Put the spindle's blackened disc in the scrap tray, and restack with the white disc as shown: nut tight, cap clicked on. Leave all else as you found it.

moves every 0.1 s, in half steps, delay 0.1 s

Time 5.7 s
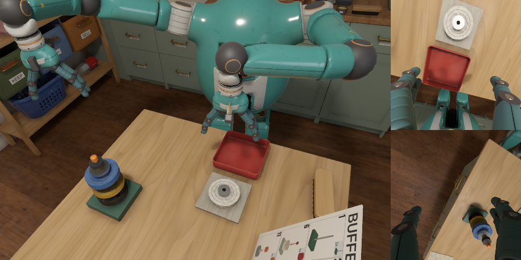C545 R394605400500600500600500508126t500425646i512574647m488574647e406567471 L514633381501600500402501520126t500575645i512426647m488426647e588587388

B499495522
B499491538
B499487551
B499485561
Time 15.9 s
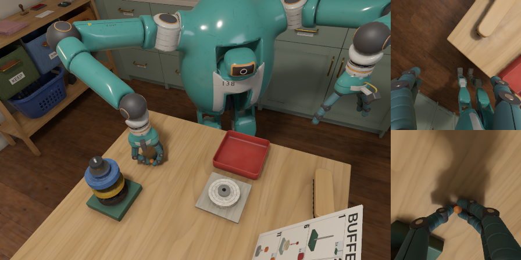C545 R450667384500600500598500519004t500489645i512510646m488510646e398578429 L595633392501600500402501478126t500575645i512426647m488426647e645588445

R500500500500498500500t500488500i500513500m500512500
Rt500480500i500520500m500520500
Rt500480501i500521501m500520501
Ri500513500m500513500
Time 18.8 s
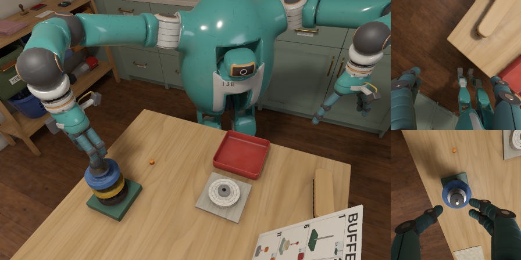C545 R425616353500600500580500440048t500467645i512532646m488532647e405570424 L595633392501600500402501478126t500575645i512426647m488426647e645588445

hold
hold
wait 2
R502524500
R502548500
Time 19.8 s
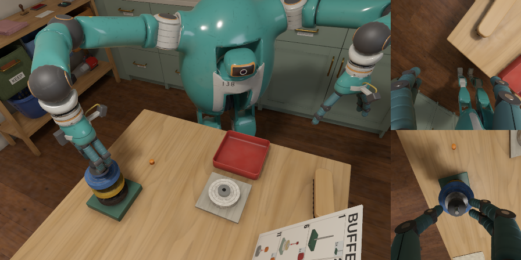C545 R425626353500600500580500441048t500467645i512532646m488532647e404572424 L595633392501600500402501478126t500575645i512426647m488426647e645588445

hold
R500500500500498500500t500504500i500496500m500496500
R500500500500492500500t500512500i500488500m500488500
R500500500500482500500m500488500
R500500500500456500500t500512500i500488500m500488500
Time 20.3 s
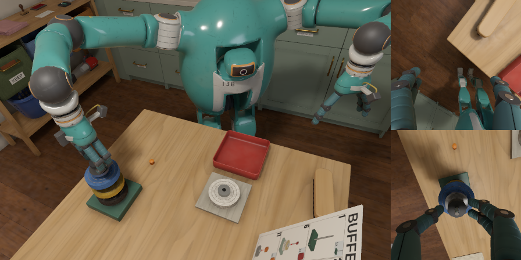C545 R425626352500600500583500444035t500474645i512526647m488526647e404572424 L595633392501600500402501478126t500575645i512426647m488426647e645588445

R500500498500428500500t500501500i500499500m500499500
R500500498500406500500t500505497i500497498m500497498
R500500498500392500500t500510496i500494497m500493497
R500500498498388500500t500512495i500492497e500500500
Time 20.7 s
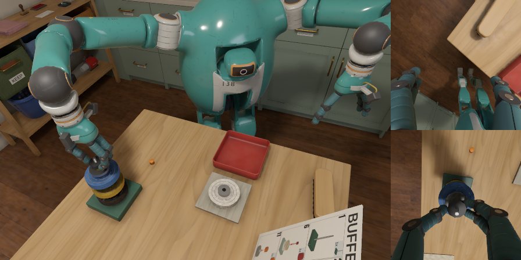C545 R425626352500600500600500499028t500477645i512523646m488521646e404573423 L595633392501600500402501478126t500575645i512426647m488426647e645588445

R500500500498386500500t500508498i500493498m500495499
R500498500500386500500t500507498
R500500500500386500500
R500500500500386500500t500508498e500498502
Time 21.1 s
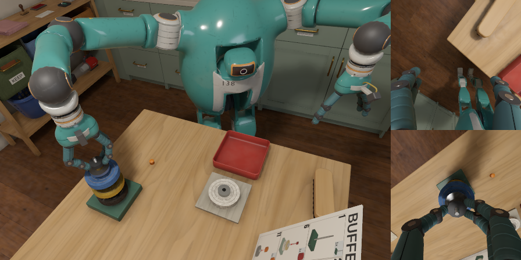C545 R426626352500600500567500574027t500478645i512523646m488521646e404574423 L595633392501600500402501478126t500575645i512426647m488426647e645588445

R500500500500386500500t500507498
R500500500500386500500t500508498
R500500500498386498500t500507498
R500500500498386498500t500508497
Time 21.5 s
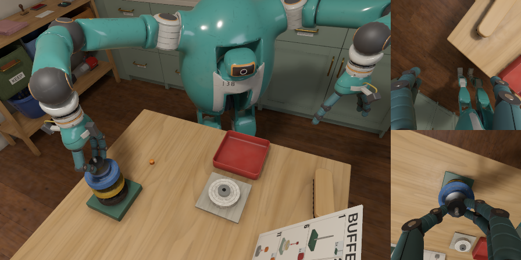C545 R426626352500600501487499599027t500478645i512523646m488521646e404574423 L595633392501600500402501478126t500575645i512426647m488426647e645588445

R500500500500388500500t500509497i500492498m500494498
R500500500500386500500t500510497i500491498m500493498e502498500
R500500500498386500500t500511497
R500500500498386500500m500493498
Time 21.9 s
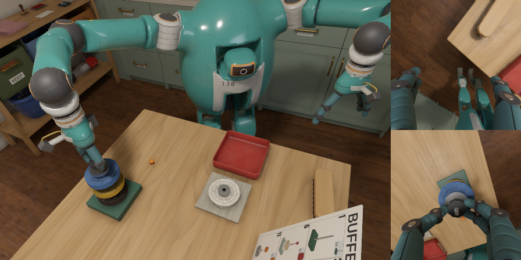C545 R426625352500600501417500556027t500478645i512522646m488521646e404574423 L595633392501600500402501478126t500575645i512426647m488426647e645587446

R498500500500386500500t500511496i500491497
R498500500500386498500
R498500500498386498500
R498500500498386500500
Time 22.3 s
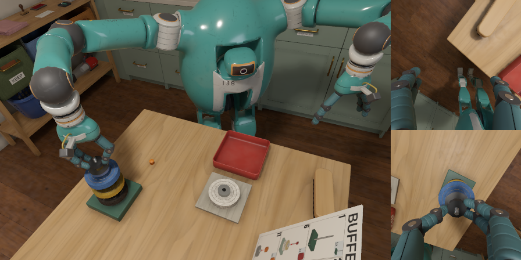C545 R426625353500600501403500474026t500478645i512522646m488521646e404576423 L595633392501600500402501478126t500575645i512426647m488426647e645588445

R500500500498386500500e500494502
R500500500500386500500
R500500500500388500500
R498500500500386498500t500509497i500492498m500495498
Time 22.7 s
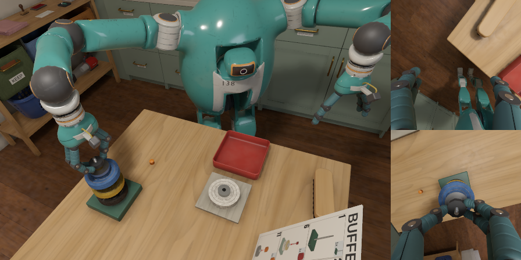C545 R426625353499600501456500410026t500478645i512522646m488520646e403575423 L595634392501600500402501478126t500575645i512426647m488426647e645588445

R498500500500394498500t500507498i500494499m500496499
R500500500500434500500t500508498
R500500500500476500500m500496499
Ri500493498
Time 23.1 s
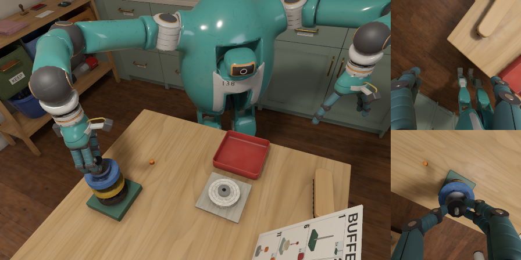C545 R426625353499600500516500401027t500478645i512523646m488521646e403576423 L595633392501600500402501478126t500575645i512426647m488426647e645588445

R500500500500500500500
Rt500506498i500495498m500497499
R500500500500506500500t500502500i500498500m500499500
R500500500500512500500t500499500i500501500m500501500
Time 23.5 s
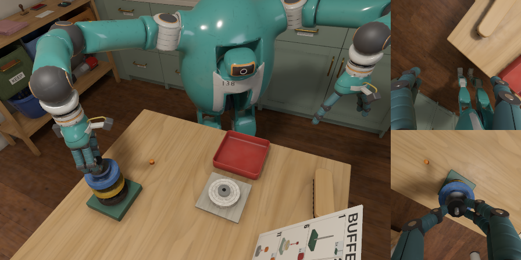C545 R426625353500600500514500401027t500478645i512523646m488521646e403576423 L595633392501600500402501478126t500575645i512426647m488426647e645588445

R500500500500522500500t500498500i500502500m500502500
R500500500500538500500t500497500i500504500m500503500
R502500500500570500500t500496500i500505500m500504500
R502500500500598500500t500494500m500506500
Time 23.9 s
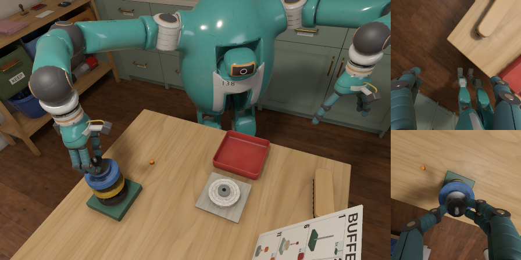C545 R426625353500600500482500402034t500474646i512526647m488524646e403576423 L595633392501600500402501478126t500575645i512426647m488426647e645588445

R502500498502610500500e504490500
R500500498502612500500
R500500498500614502500t500499500
R500502500500612502500
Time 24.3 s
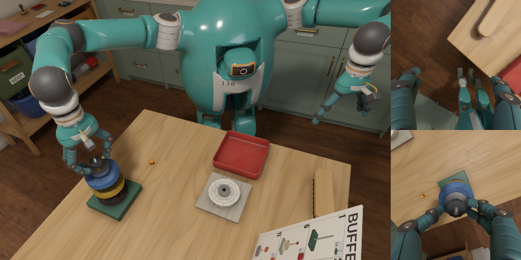C545 R426625352500600501415500447042t500470646i512529647m488529646e404575423 L595633392501600500402501478126t500575645i512426647m488426647e645588445

R502500500500612500500
R500500498500614500500
R500500498502614500500
R500500498502614500500
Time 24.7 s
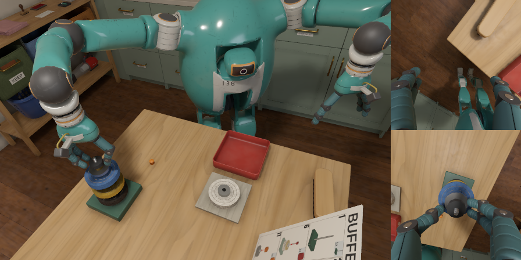C545 R426625352500600501404500529042t500470646i512529647m488529646e404575423 L595633392501600500402501478126t500575645i512426647m488426647e645588445

R500500498500614500500
R500500498500614500500e502492500
R498500500502614500500
R498498500502614500500
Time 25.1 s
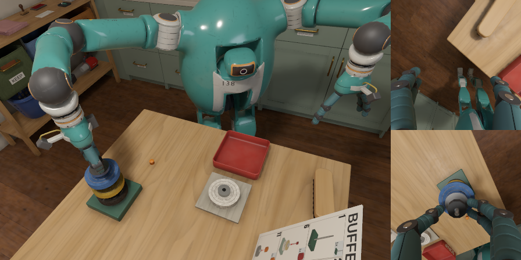C545 R426625352501600500460500592042t500470646i512529647m488529646e404574423 L595633392501600500402501478126t500575645i512426647m488426647e645588445

R498500500502612502500
R498500500500612502500
R500500500500612500500
R500500502500614500500e500492504
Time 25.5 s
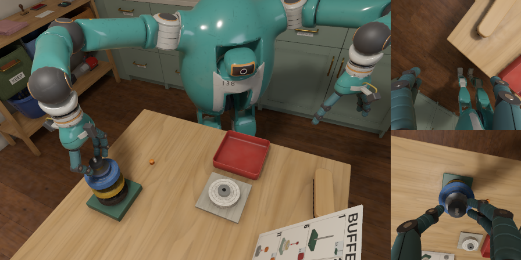C545 R426625352500600500542500591042t500470646i512529647m488529646e404574423 L595633392501600500402501478126t500575645i512426647m488426647e645588445

R500500502502614500500
R500498500502614500500
R498502500502614500500
R498500502500612502500
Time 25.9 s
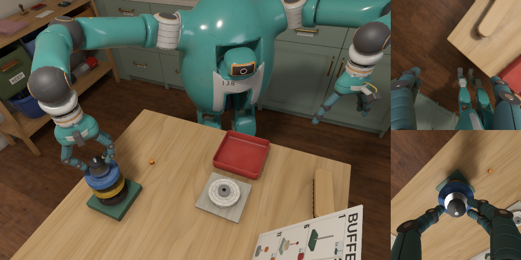C545 R426625352500600500596500527042t500470646i512529647m488529646e404573423 L595633392501600500402501478126t500575645i512426647m488426647e645588445

R500500502500612502500
R500500502500614500500
R500500502500614500500e500492504
R500500500502604500500
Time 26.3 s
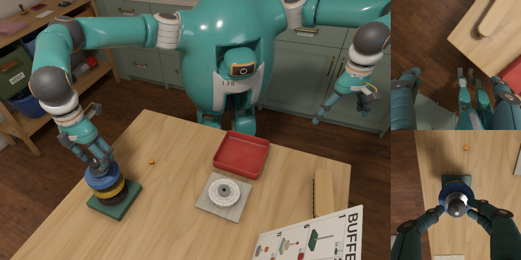C545 R425625353499600500584500446042t500470646i512529647m488529646e404572424 L595633392501600500402501478126t500575645i512426647m488426647e645588445

R502500500500566500500
R502500500500524500500
hold
hold
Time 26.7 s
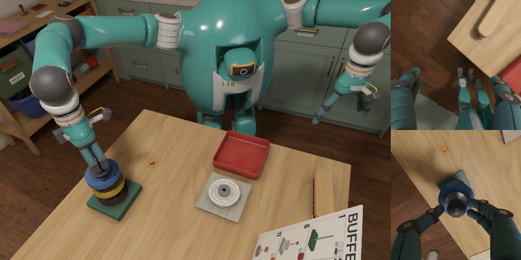C545 R426625352499600500564500424042t500470646i512529647m488529646e404572424 L595633392501600500402501478126t500575645i512426647m488426647e645588445

R500500500500498500500t500505500i500496500m500496500
R500500500500492500500t500512500i500488500m500488500
R498500500500480500500t500512500i500488500
R498500500500456500500t500505500i500496500m500496500
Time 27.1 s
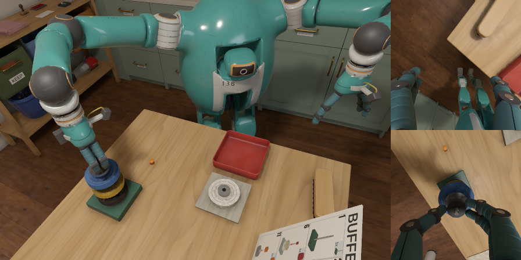C545 R426625353500600500570501428028t500476646i512522647m488522647e404572424 L595633392501600500402501478126t500575645i512426647m488426647e645588445

R500500498500428500500t500503498i500499499m500500499
R500500498500404500500t500508496i500496497m500497497
R500500498498388498500t500511495i500492497m500493497
R500500500498382498500m500494498e498498504
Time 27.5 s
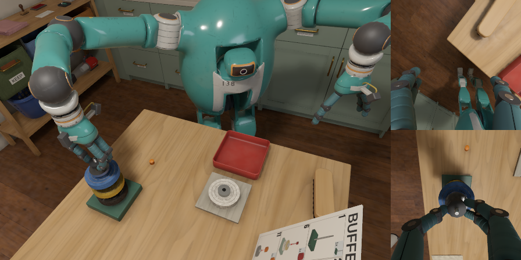C545 R425625352500600500599500488027t500478645i512523646m488521646e404573424 L595633392501600500402501478126t500575645i512426647m488426647e645588445

R500498500500382500500t500510497i500490498m500494499
R500498500500382500500t500511497i500489497m500493499
R500498500500380500500
R500498500498380500500i500490497m500493498
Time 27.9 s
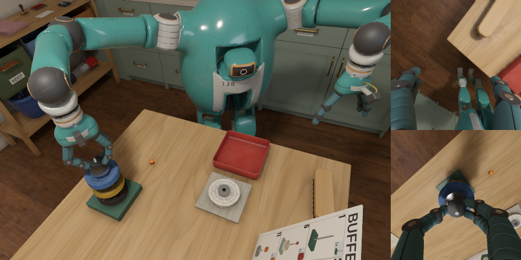C545 R426625352500600500572499570026t500478645i512522647m488521646e404573423 L595633392501600500402501478126t500575645i512426647m488426647e645588445

R500500500498382500500
R500500500498382500500t500509497i500491497m500494498e500500500
R500500500500382500500t500510497i500490497
R500500500500380500500t500511496m500493498
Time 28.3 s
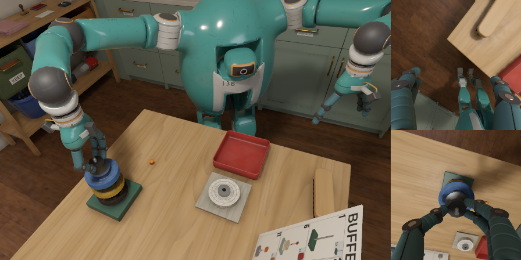C545 R426625352500600500491500600026t500478645i512522646m488521646e404574423 L595633392501600500402501478126t500575645i512426647m488426647e645588445

R500500500500380500500
R500498500498382500500
R498498500498382498500e500494502
R498500500498380498500
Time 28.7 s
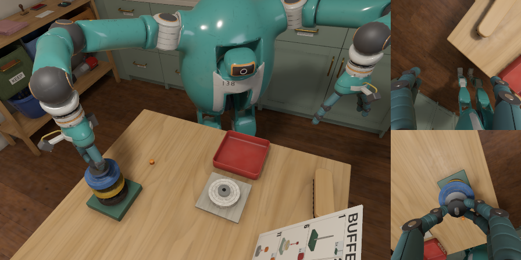C545 R426625352500600501417500555026t500478645i512522646m488521646e404574423 L595633392501600500402501478126t500575645i512426647m488426647e645588445

R498500500498382500500
R498498500498382500500
R498498500500380500500
R498500500500380500500
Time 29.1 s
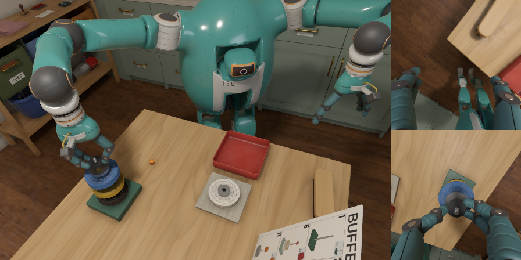C545 R426625353500600501405500469026t500478645i512522646m488520646e404575423 L595633392501600500402501478126t500575645i512426647m488426647e645588445

R500500500498382500500
R500498500498382498500
R498498500500380498500e500498502
R498500500500380500500t500510497i500491498m500495499
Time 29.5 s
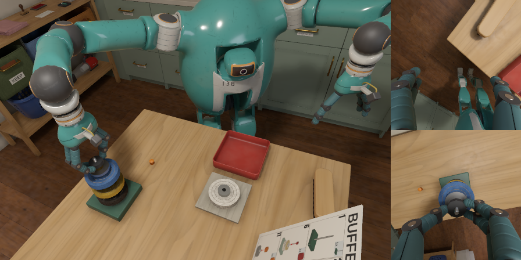C545 R426625353500600501464500407026t500478645i512522646m488520646e403576423 L595633392501600500402501478126t500575645i512426647m488426647e645588445

R500500500498388500500t500511496i500490497m500494498
R500500500500430500500
Rt500509497i500492497m500495498
R500500500500496500500t500507498i500493498m500497499
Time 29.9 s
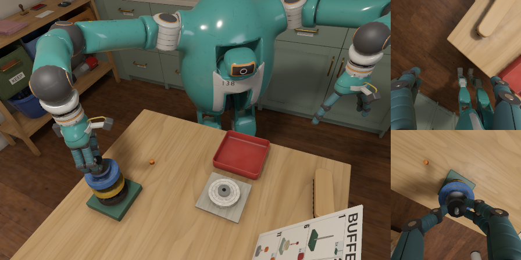C545 R426625353499600500516500401026t500478645i512522646m488520646e403576423 L595633392501600500402501478126t500575645i512426647m488426647e645588445

hold
hold
R500500500500506500500t500506498i500495498
R500500500500514500500t500502500i500498500m500499500
